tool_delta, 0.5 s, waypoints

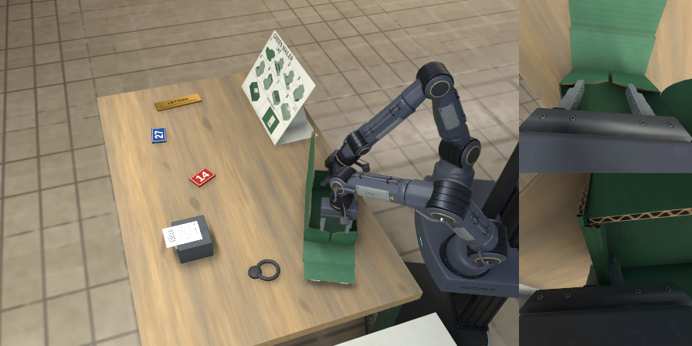R 272 1320 1249, -43 90 4, -10 0 -100, 9. L 278 1264 988, 0 100 0, -100 0 9, 70. Base. Camera 1350, 2 72 70, 100 -3 0

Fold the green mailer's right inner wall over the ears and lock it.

R509501520500501500515 L500499508500500500501 B500500500
